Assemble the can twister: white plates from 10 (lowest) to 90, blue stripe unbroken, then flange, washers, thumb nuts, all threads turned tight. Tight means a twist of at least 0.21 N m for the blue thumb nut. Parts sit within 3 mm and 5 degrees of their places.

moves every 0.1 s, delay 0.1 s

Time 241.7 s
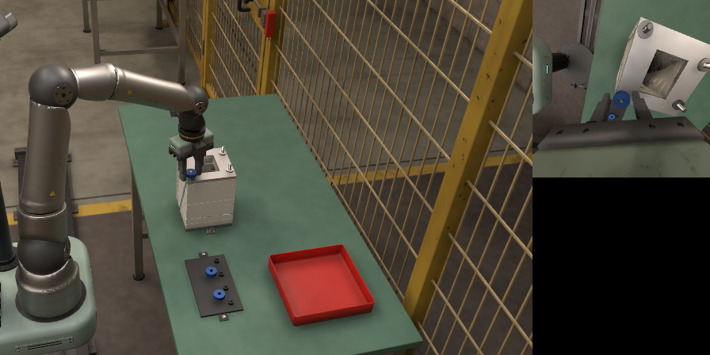C538 R476771596500600500563500578039e407681546

R500500500500448501500
R500500500500448500500
R500500500500448500500
R500500500500449500500
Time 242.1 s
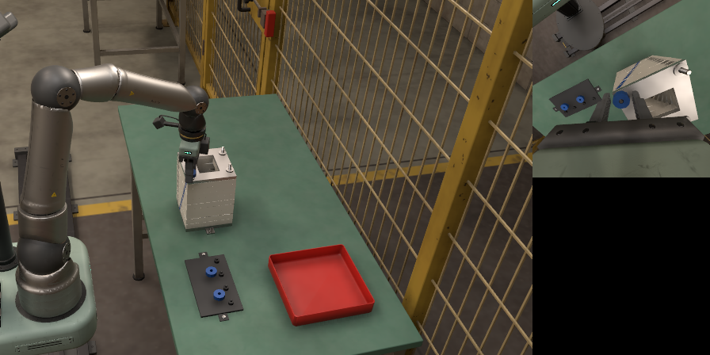C538 R476771596500600500487500599039e409681544

R500500500501449500500
R500500500500448500500e500500499
R500500500500448500500
R499500501500448500500
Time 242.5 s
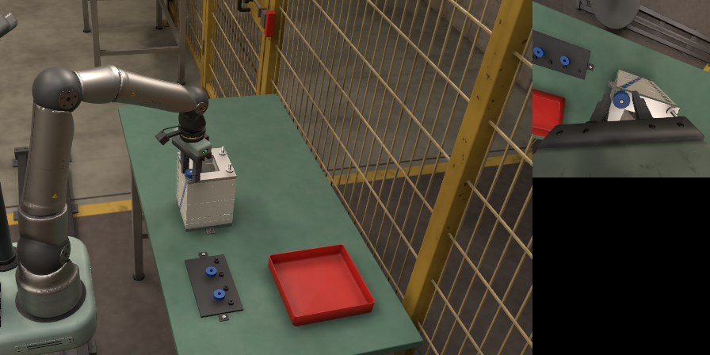C538 R476771596500600500420500560039e410680543

R500500499500448500500
R500500500500448500500
R500500500500449500500
R500500500500449500500
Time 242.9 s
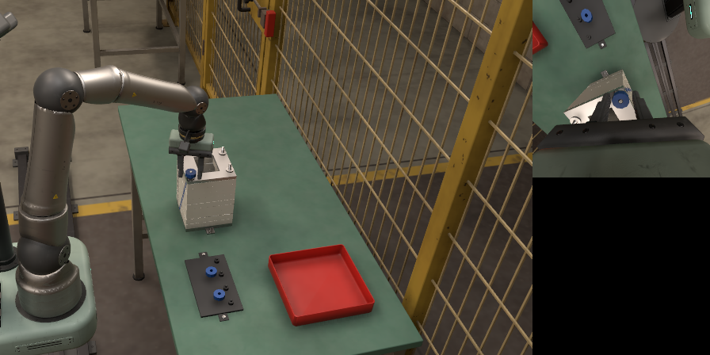C538 R476771596500600500401500484039e411680541

R500500500500448500500
R501500500500448500500
R500500500500449500500
R500500500501452500500
